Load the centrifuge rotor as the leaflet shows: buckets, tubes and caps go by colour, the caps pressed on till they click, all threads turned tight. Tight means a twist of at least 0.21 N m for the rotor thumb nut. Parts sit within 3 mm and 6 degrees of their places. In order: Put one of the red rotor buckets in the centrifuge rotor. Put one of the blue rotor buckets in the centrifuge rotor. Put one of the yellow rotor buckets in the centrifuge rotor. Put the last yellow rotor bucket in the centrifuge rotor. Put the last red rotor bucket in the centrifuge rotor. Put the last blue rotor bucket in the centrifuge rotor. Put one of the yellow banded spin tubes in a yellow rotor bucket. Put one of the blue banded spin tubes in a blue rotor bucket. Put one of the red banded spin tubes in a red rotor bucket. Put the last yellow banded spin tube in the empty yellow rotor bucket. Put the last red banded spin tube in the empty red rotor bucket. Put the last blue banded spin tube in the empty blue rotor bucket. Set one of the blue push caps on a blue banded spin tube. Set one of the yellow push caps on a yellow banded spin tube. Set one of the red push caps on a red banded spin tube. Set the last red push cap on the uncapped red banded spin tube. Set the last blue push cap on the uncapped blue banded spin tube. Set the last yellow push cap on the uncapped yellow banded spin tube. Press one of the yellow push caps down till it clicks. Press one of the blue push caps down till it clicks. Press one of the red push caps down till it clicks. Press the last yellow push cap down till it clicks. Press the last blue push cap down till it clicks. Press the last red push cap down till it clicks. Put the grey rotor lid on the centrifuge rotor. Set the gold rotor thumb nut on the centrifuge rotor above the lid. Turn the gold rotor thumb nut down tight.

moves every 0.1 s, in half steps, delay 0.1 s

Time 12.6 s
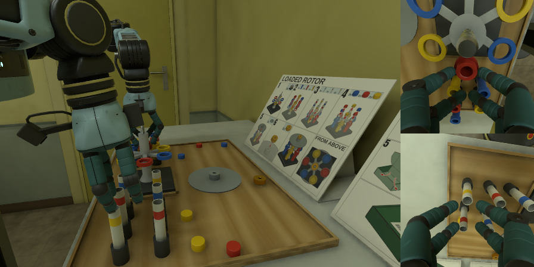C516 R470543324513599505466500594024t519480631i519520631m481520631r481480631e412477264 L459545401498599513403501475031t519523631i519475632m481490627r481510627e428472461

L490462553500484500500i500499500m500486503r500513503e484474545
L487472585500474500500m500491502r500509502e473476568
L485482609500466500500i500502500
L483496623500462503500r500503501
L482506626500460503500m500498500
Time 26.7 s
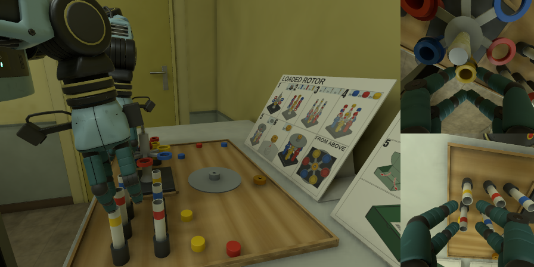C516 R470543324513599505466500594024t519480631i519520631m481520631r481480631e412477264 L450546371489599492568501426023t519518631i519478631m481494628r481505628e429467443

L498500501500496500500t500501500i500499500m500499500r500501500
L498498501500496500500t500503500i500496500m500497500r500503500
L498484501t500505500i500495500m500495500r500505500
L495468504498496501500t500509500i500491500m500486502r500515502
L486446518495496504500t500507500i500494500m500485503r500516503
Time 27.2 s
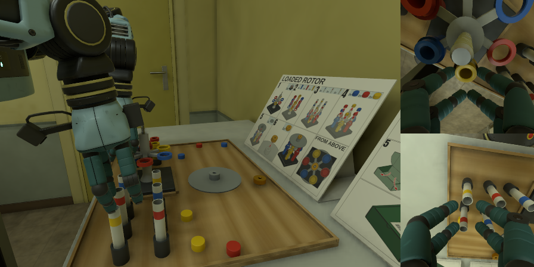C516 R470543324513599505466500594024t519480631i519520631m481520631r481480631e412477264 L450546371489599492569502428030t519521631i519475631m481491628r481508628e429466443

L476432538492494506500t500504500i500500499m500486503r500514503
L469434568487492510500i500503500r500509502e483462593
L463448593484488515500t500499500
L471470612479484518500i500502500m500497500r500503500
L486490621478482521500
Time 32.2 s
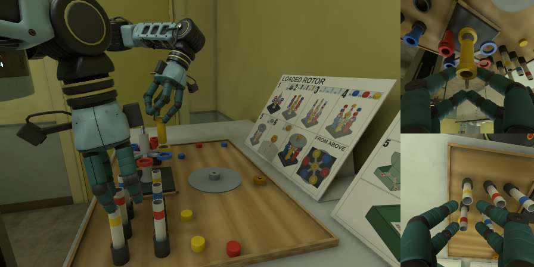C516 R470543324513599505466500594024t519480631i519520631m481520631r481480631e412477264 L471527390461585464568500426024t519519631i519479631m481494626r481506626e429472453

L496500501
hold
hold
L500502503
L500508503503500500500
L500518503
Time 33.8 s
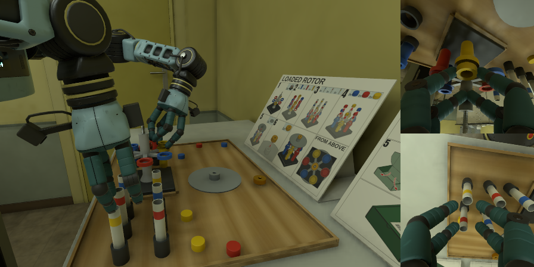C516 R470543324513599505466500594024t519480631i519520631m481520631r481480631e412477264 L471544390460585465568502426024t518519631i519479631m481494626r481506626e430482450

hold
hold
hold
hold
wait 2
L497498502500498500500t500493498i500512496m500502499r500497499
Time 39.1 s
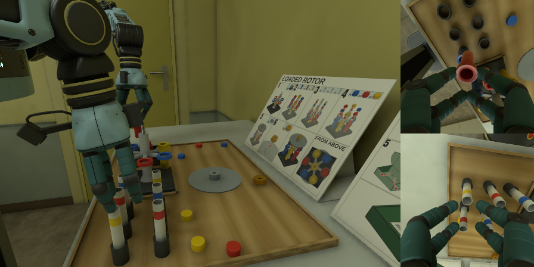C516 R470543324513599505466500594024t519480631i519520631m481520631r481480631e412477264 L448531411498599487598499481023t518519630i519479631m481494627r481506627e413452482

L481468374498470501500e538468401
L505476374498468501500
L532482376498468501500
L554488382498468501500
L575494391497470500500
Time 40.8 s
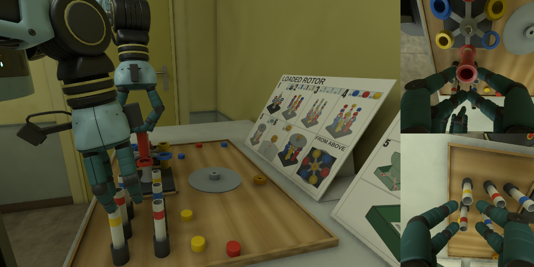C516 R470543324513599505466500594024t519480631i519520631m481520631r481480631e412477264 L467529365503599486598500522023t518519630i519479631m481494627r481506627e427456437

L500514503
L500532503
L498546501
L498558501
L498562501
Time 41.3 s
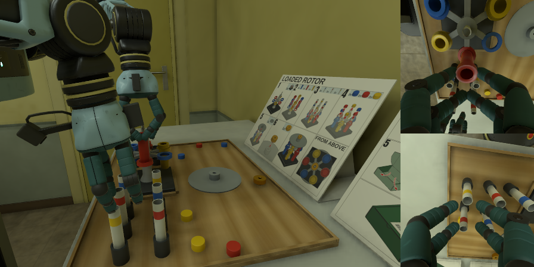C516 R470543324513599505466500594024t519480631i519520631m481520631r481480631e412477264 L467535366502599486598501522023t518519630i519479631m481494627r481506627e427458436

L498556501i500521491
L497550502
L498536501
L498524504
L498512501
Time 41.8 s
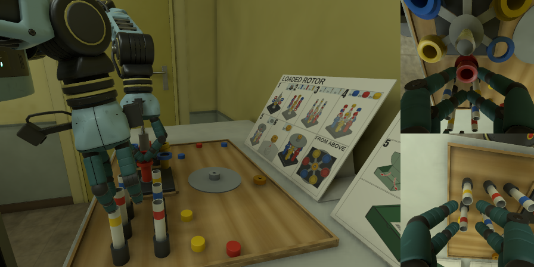C516 R470543324513599505466500594024t519480631i519520631m481520631r481480631e412477264 L467545366502599486598501522023t518519630i519480631m481494627r481506627e429464435

hold
hold
hold
Lt500494499i500511497m500503499r500497499
L498500501500498500500t500499500i500500501m500501500r500501500
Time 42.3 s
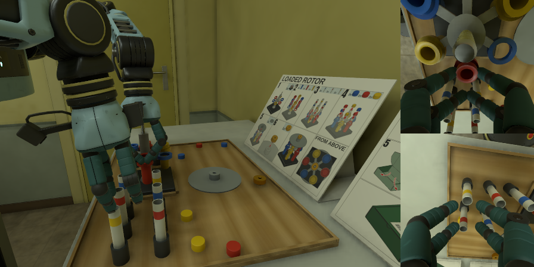C516 R470543324513599505466500594024t519480631i519520631m481520631r481480631e412477264 L467546366503599487598500522023t518519630i519480631m481494627r481506627e429465435

L500500503500496500500t500502500i500498500m500498500r500502500
L500496503t500504500i500496500m500496500r500504500
L498482501499496498500t500507500i500493500m500487502r500512502
L497458502t500507500i500493500m500485503r500515503
L493422508499496498500t500503500i500496500m500486503r500514503
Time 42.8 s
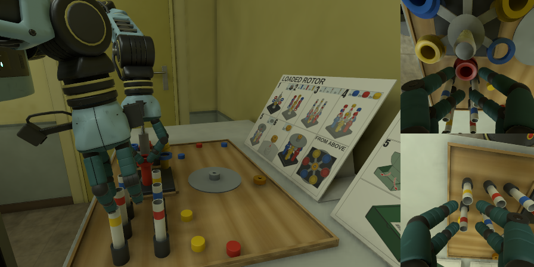C516 R470543324513599505466500594024t519480631i519520631m481520631r481480631e412477264 L468545366503599487597500524034t518525631i519474631m481487628r481513628e429465435

L489394518500494500500i500501500m500490502r500510502
L479390546500486500500i500502500
L466406575500476500500m500496501r500504501
L456444601500468500500
L451482617500464500500e465440599
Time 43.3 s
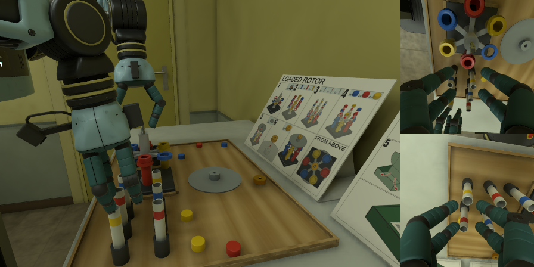C516 R470543324513599505466499594024t519480631i519520631m481520631r481480631e412477264 L465526373505599486594499533037t518527631i519473631m481475631r481525631e426453443

L447520622501462502500
L449544621501462502500
L448566614501464502500
L453578608501466502500
L458588594501470502500
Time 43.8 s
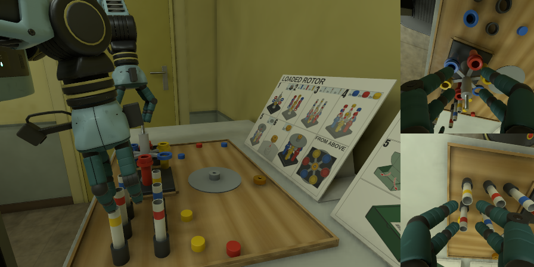C516 R470543324513599505466500594024t519480631i519520631m481520631r481480631e412477264 L455532397509599488583499556037t518527631i519473631m481474631r481526631e419443463

L465588576501476502500
L476576551501484502500
L484556529
L492532513500496500500
L495516506
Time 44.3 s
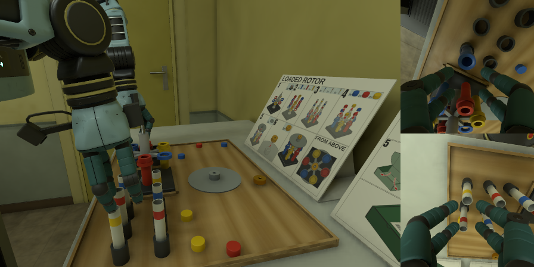C516 R470543324513599505466500594024t519480631i519520631m481520631r481480631e412477264 L450548409510599490574500567037t518527631i519473631m481474631r481526631e417445469

hold
hold
hold
L496502501500498500500
L496508501501496502500
L496518501
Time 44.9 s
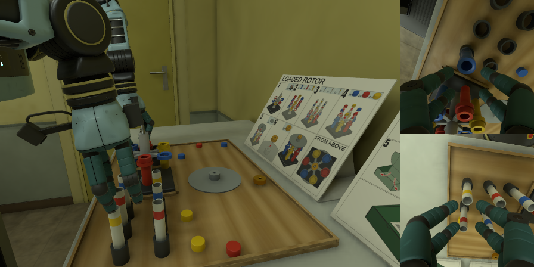C516 R470543324513599505466500594024t519480631i519520631m481520631r481480631e412477264 L450549410510599490574500568037t518527631i519473631m481474631r481526631e418446469

L497526502e512522496
L497526502e511526504
L497520502t500494500i500506500m500505500r500494500e509528508
L498510501t500488500i500512500m500512500r500488500
L498504501499502498500t500488500i500512500
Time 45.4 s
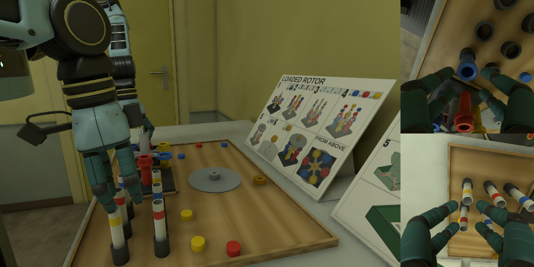C516 R470543324513599505466500594024t519480631i519520631m481520631r481480631e412477264 L449554410509599490573500569035t518526631i519474631m481474631r481526631e420450468

hold
Lt500497498i500508497m500503498r500497498
L498502501500502500500t500493496i500516493m500508495r500491495
L498502501t500489494i500522490m500513493r500487493
Li500519492m500511495
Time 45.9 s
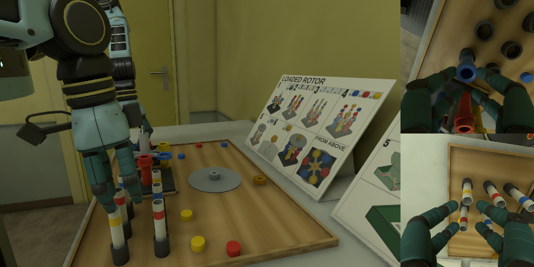C516 R470543324513599505466500594024t519480631i519520631m481520631r481480631e412477264 L449554410510599490573500568024t518520631i519479632m481486629r481514629e420451469

Lt500485495i500521492m500509496r500491496
R498500501499498498500 L496490501t500486496i500520493m500505499r500495499
R501506504499496498500 L496474501t500487496i500519493m500504499r500496499
R501516504 L498446501
R501526504 L503412500500498500500m500503499
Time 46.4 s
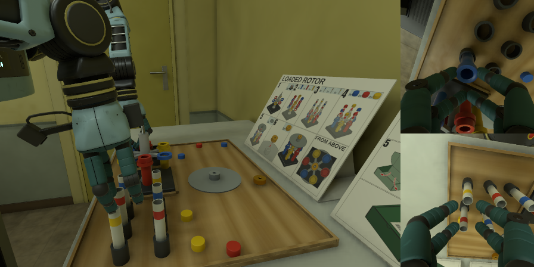C516 R470543324513599505465500594024t519480631i519520631m481520631r481480631e412477264 L449553410509599490574500568023t518519630i519480631m481493627r481506627e419450469

R497530502 L517392492500494500500r500497499
R497528502 L540386483500486500500t500488497i500519493
R496518501t500506500i500495500m500495500r500505500 L563398468500478500500
R498510501500502500500 L581416454500470500500
Ri500495500m500495500r500505500 L590436440500464500500
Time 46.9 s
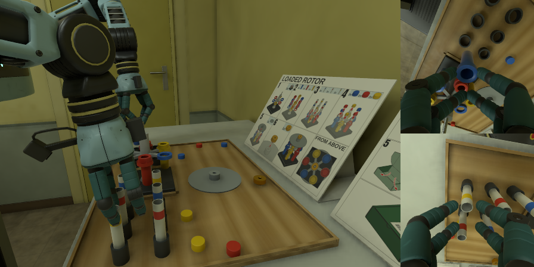C516 R470548324513599505464500593023t519481631i519519631m481519631r481481631e414478265 L455534407510599491569500572023t518519631i519480631m481493627r481506627e415443471

Rt500505500i500495500m500495500r500505500 L590452427500460500500
Rt500501500i500499500m500497500r500503500 L583466415499458498500
Rt500505498i500494498m500495498r500505498 L575478406499458498500
Rt500508496i500487494m500490495r500510495 L561496404499460498500
Rt500511495i500483493m500486494r500514494 L549514408498464497500
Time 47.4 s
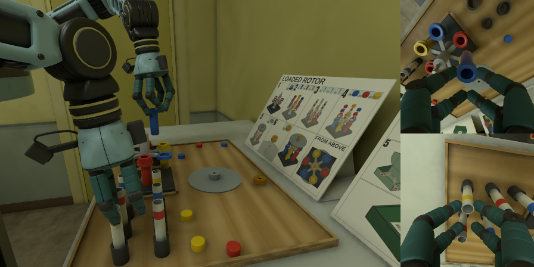C516 R470549324513599505465500594014t519486632i519516631m481513631r481487631e414478265 L473524392511599494547500588023t518519631i519480631m481493627r481506627e422445453

Rm500489495r500511495 L534528425499472496500
Rt500510496i500483493m500492497r500508497 L518534451499482496500
L506528475
hold
hold
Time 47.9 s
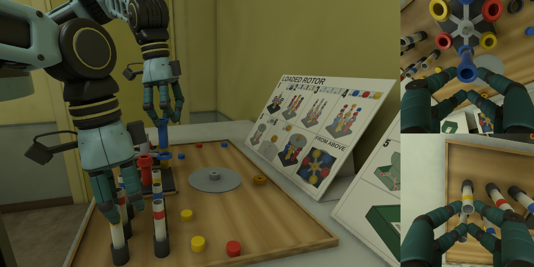C516 R470549324513599505465500594011t519487630i519515631m481506628r481494628e414478265 L480528378513599496530500595023t518519631i519480631m481493627r481506627e425452437

hold
L498500501
hold
hold
L497506502501500502500t500487495i500520492m500504498r500495498
L497514502500500503500i500522491m500505497r500494497
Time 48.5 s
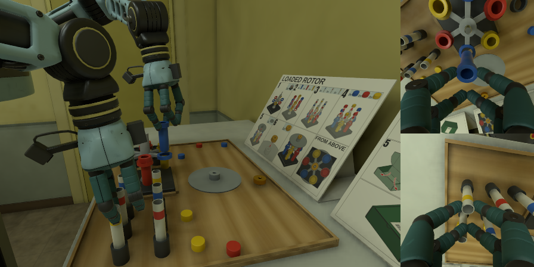C516 R470549324513599505465500594011t519487630i519515631m481506628r481494628e414478265 L480529378514599496530500595023t518519631i519480631m481493627r481506627e426453437

L497530502t500486495m500506497
L498546501
L498556501e512540496
L497562502e515548496
L497556502e514550499
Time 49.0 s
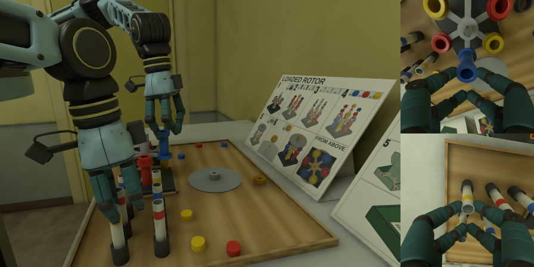C516 R470549324513599505465500594011t519487630i519515631m481506628r481494628e414478265 L480536378512599496530500595023t518519631i519480631m481493627r481506627e427457436

L497550502e511546502
L497536502e508536501
L497524502
hold
hold
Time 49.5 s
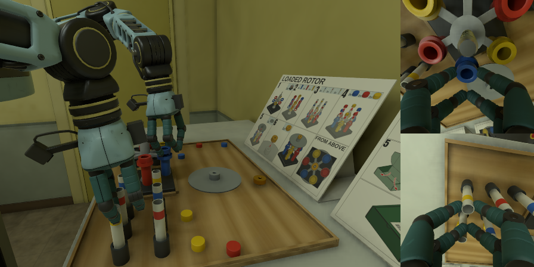C516 R470549324513599505465500594011t519487630i519515631m481506628r481494628e414478265 L480546378512599496530500595023t518519631i519480631m481493627r481506627e429465437

hold
hold
R498484501 Lt500493498i500511497m500503499r500497499
R498466501 L498500501500502500500t501500500i500499500m500501500r500501500
R497438502 L497498500500504500500t500502500i500498500m500498500r500502500
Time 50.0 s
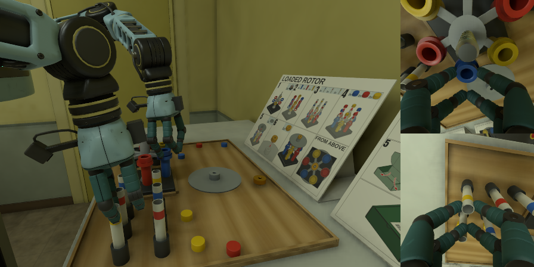C516 R470548324513599505465500594011t519487630i519515631m481506628r481494628e414478265 L480546378512599496530500595024t518519631i519479631m481493627r481506627e429465437

R499416508 L497496500500506500500t500504500i500496500m500496500r500504500
R508406531 L496484501t500508500i500493500m500488502r500512502
R519408558500498500500e552470526 L499472506t500502500i500499499m500492502r500508502
R526420588500496500500e579458545 L510464523499502496500t500499500i500502500m500491503r500509503
R531432607500494500500e594454562 L523464548497502490500m500494502r500506502
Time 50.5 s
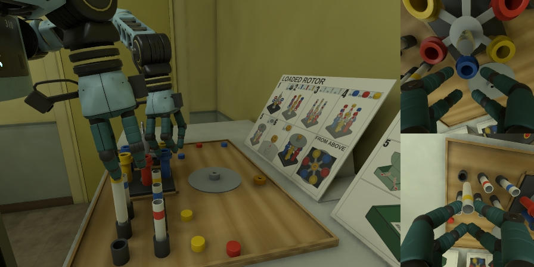C516 R472532329513599505465500594011t519487630i519515631m481506628r481494628e416475266 L480544378512599496533500595035t519525631i519474631m481485628r481515629e429464437

R529446618500492500500e596462571 L538474577495502484500i500503500m500495502r500506502
R525454626500492500500e594464582 L549482598493504480500m500496501
R519462631502492499500e587466589 L556494611492504479500m500497501r500503501
R514468635502494499500 L557502615490504477500
R508474634502494499500 L558508614490504477500
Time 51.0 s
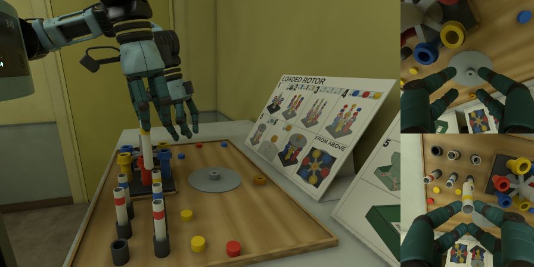C516 R478521354513599505460500592011t519487630i519515631m481506628r481494628e435467281 L490540394523597491535500594029t519522631i519477631m481479631r481521631e428460450

R501480634502492499500 L557512615492504476500
R495486636502492499500 L558516614492504476500
R488492634502492499500 L557520615492504476500
R485500624502494499500 L557522615492504476500
R483508608502494499500 L557526615490504477500
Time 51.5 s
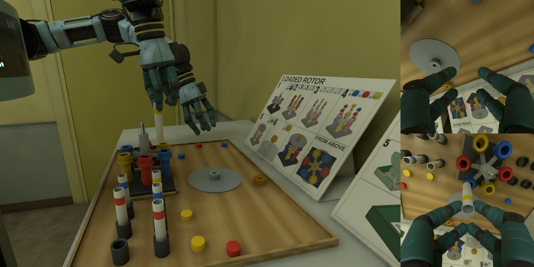C516 R478518381513599505456501590011t519487630i519515631m481506628r481494628e449462303 L503543417538591484538500593029t519522631i519477631m481478631r481522631e425462467

R486516578 L555530614490504477500
R489518548 L556536611490504477500
R494514522 L556540608490504477500
L553548603493504478500
R497502500 L547554592493502480500
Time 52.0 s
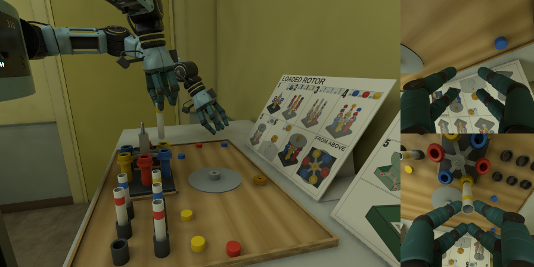C516 R476521395513599506454501589011t519487630i519515631m481506628r481494628e453463316 L515550440551583476541501591029t519522631i519477631m481478631r481522631e421473478

L538560577495502484500
L524554552496500488500
L512544529
hold
L498510501
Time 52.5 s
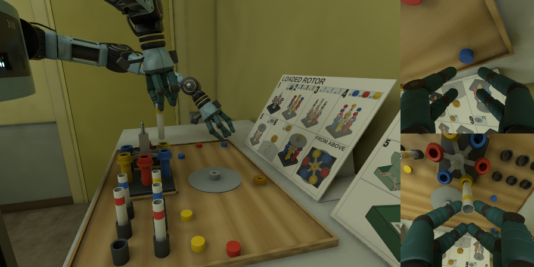C516 R476521395513599506454500589011t519487630i519515631m481506628r481494628e453463316 L522560453558577473542500591029t519522631i519477631m481478631r481522631e419488479

hold
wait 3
L498498497
R498500497 L495498494
hold
L496496495
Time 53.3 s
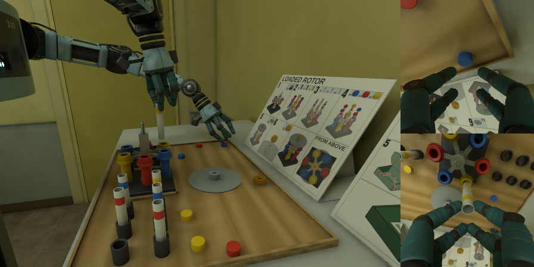C516 R476521395513599506454500589011t519487630i519515631m481506628r481494628e453463316 L522561453558577473542500591029t519522631i519477631m481478631r481522631e419490478

Rt500509497i500482492 L498496497
hold
hold
R503504498501498502500
R505508496502498503500
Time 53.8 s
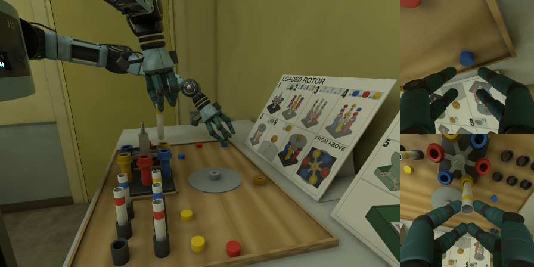C516 R476521395513599506454500589011t519487631i519514630m481506628r481494628e453463316 L522561453558577473542500591029t519522631i519477631m481478631r481522631e419489478

R505516496e500506497
R503524498e500506497
R500538500503500500500
R497550500
R497560500
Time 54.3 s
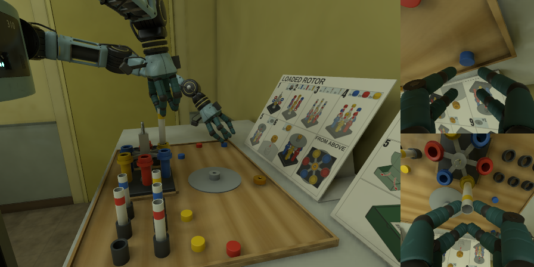C516 R478525394511599508453498588011t519487631i519514630m481506628r481494628e453464316 L522561453558577473542500591029t519522631i519477631m481478631r481522631e419489478

R499562498500500500500
R499558498
R497552500
R497538500
R497526500
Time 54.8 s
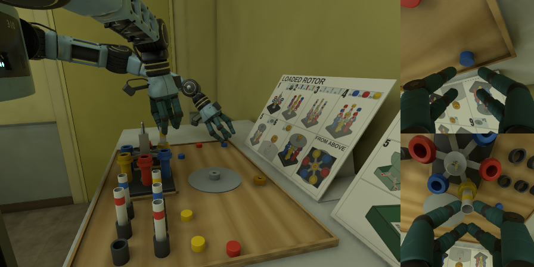C516 R478537394511599508453498588011t519487631i519514630m481506628r481494628e454470316 L522561453558577473542500591029t519522631i519477631m481478631r481522631e419489478

hold
hold
hold
hold
R499500498500498500500t500505498i500491497m500496498r500504498
Rt500501500i500501500m500499500r500499500
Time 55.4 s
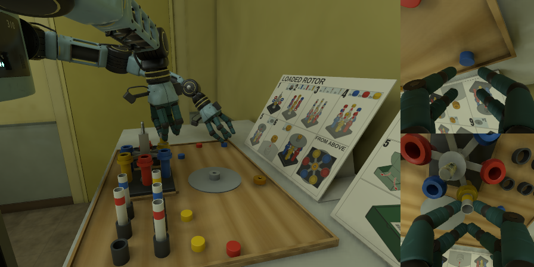C516 R477541394511599508453498588011t519487631i519514630m481506628r481494628e454471317 L522561453558577473542500591029t519522631i519477631m481478631r481522631e419489478

R497498500500496500500t500498500i500502500m500502500r500498500
R497496500500496500500t500496500i500504500m500504500r500496500
R497484500t500494500i500505500m500509501r500492501
R498470497t500494500i500505500m500510502r500491502
R499450486500498500500t500497500i500502500m500509502r500491502
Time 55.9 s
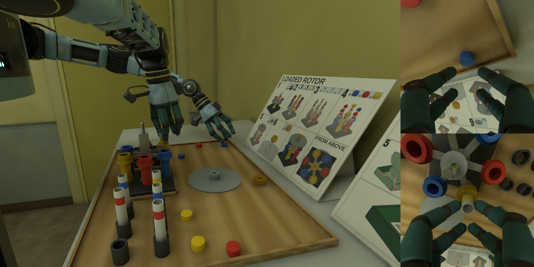C516 R477540394511599508451498587019t519483631i519518631m481510628r481490628e454471317 L522561453558577473542500591029t519522631i519477631m481478631r481522631e419490478

R500440467m500506502
R505446436499496498500m500504501r500496501
R508462404499494498500
R511482382499494498500
R513496370499494498500
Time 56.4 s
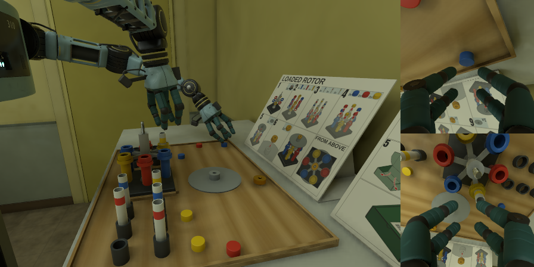C516 R478530386511599508449498586025t519480631i519520631m481519631r481481631e451467308 L522561453558577473542500591029t519522631i519477631m481478631r481522631e419489478

R514510369499492498500e450508400
R513520370497492500500e446510408
R512530373497492500500
R510538377497494500500
R510544390
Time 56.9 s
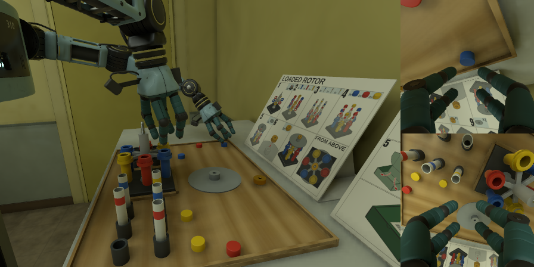C516 R481532360512599509445499583024t519480631i519520631m481519631r481481631e441469287 L522561452558577473542500591029t519522631i519477631m481478631r481522631e419490478

R507550410497496500500
R504546439
R502536466
R499522486
hold
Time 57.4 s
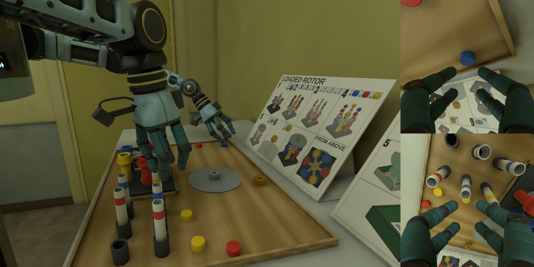C516 R483541343512599508442500582024t519480631i519520631m481519631r481481631e432474277 L522561452558577473542500591029t519522631i519477631m481478631r481522631e419490478

R497502500
hold
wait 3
R498498504
hold
hold
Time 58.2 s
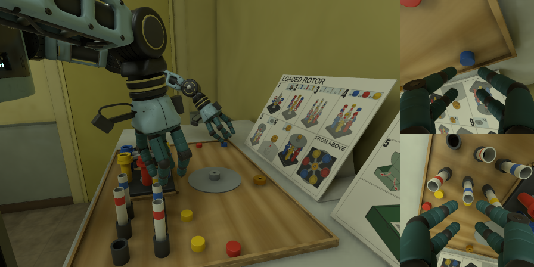C516 R483543342512599508442500582024t519480631i519520631m481519631r481481631e432474277 L522561452558577473542500591029t519522631i519477631m481478631r481522631e419490478

hold
hold
R494502499500498500500
R493508498500496500500
R493520498
R494530499
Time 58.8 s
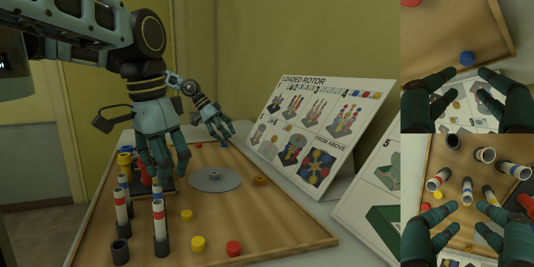C516 R483544342512599508441500581024t519480631i519520631m481519631r481481631e432474277 L522561452558577473542500591029t519522631i519477631m481478631r481522631e419490478

R496530501
R498524501t500505500i500495500m500496500r500504500
R498514501500502500500
Rt500505500m500496500
Rt500505500i500495500m500496500r500504500
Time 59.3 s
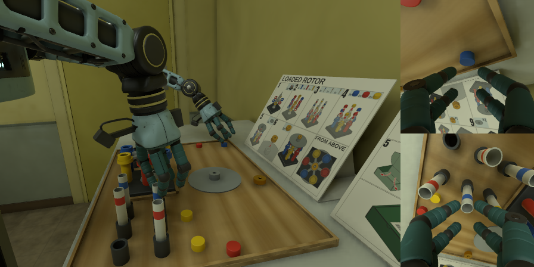C516 R483549342511599508441500581017t519484631i519517631m481517631r481484631e433476277 L522561452558577473542500591029t519522631i519477631m481478631r481522631e419490478

Rt500505500i500495500m500496500r500504500
Rt500501500i500501500m500496500r500504500
Rt500504499i500494498m500496499r500504499
Rt500507496i500488495m500491496r500509496
Rt500511495i500482492m500487494r500513494
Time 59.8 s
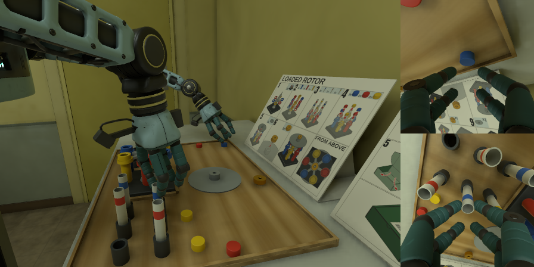C516 R483549342511599508442500581013t519486632i519516631m481512630r481489630e433476277 L522561452558577473542500591029t519522631i519477631m481478631r481522631e419490478

R497490500
R497472500t500511496i500482493m500492496r500508496
R497442500
R498408501e494474495
R505384516e505464506
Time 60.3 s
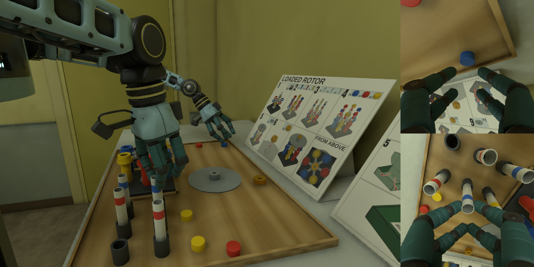C516 R483544342511599508442500581011t519487631i519515631m481506628r481494628e432475277 L522561452558577473542500591029t519522631i519477631m481478631r481522631e419490478

R513378540500502500500e525458526
R517392572e547456552
R520412603
R510436623
R495456636
